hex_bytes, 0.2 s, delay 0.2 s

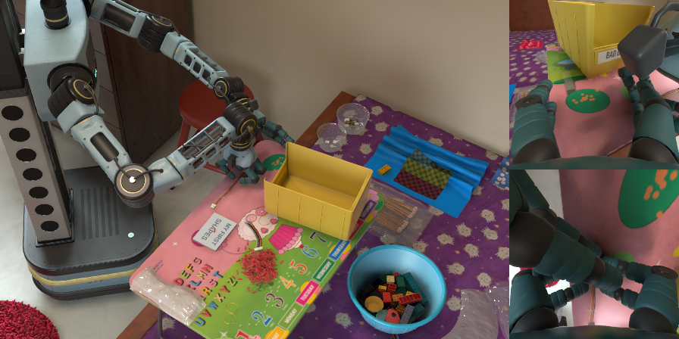R -38 1535 1341, 0 100 -1, 85 0 -52, 13, tips 19 -15 109, 19 15 109, -19 15 109, -19 -15 109. L 36 1499 1404, 50 33 -80, -84 -3 -54, 112, tips 19 66 131, 19 -66 131, -19 -66 131, -19 66 131. Camera 2259, 0 75 67, 100 0 0

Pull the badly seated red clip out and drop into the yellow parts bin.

800800800800800800E3A80080F7FF800800800800800800800800800800800800800800800000800800800800800800800800800800800800
